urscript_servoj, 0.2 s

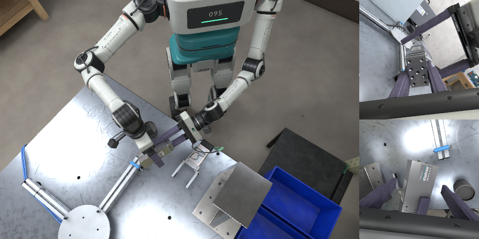R joints 71 54 -59 90 -100 90 98, 550 -308 186, 21 16 -96, -89 -37 -26, 116. L joints 37 -10 -48 70 -117 30 13, 534 -285 183, 35 -92 -18, -49 -34 80, 36. Torso joints 393. Camera 797 -206 1085, -37 2 -93, 16 99 -4
servoj([1.2348, 0.9508, -1.0303, 1.5725, -1.7385, 1.5631, 1.7161]) # right
rq_move(24) # right
servoj([0.6541, -0.1708, -0.8345, 1.2234, -2.0386, 0.5191, 0.2280]) # left
rq_move(184) # left
set_torso([0.393])

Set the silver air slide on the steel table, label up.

servoj([1.2777, 0.9011, -1.0747, 1.5654, -1.8010, 1.6406, 1.7464]) # right
servoj([0.6904, -0.1349, -0.9026, 1.2313, -2.0129, 0.4681, 0.0209]) # left
rq_move(204) # left
